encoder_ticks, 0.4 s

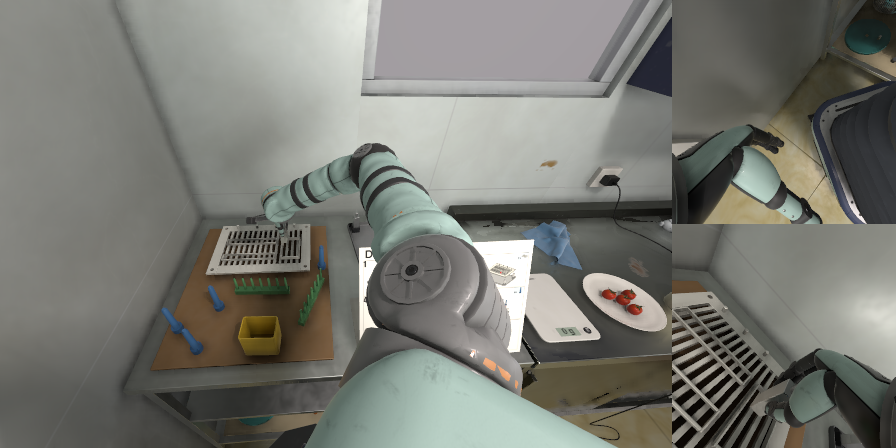R joints 60 72 -91 74 67 -56 112, 512 -532 911, 0 1 -100, 58 -81 -1, 16, tips 13 24 104, 18 52 105, 4 53 105. L joints -11 12 -7 47 42 -45 21, 87 275 537, -56 -40 -72, -67 -29 68, 81, tips 13 10 103, 18 -89 104, 3 -90 105. Torso joints 356. Base. Head -59 40. Camera 51 -74 1495, 37 -65 -66, -86 -52 3
2736,2862,1009,2887,2805,1407,3324,16,13,24,104,18,52,105,4,53,105,1924,2181,1967,2578,2531,1535,2289,81,13,10,103,18,-89,104,3,-90,105,356,0,0,2048,1379,2506

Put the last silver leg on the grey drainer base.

2706,2920,981,2837,2872,1409,3384,1,14,35,101,17,45,103,4,48,103,1927,2181,1967,2572,2532,1539,2286,81,13,10,103,18,-89,104,3,-90,105,357,0,0,2048,1380,2506
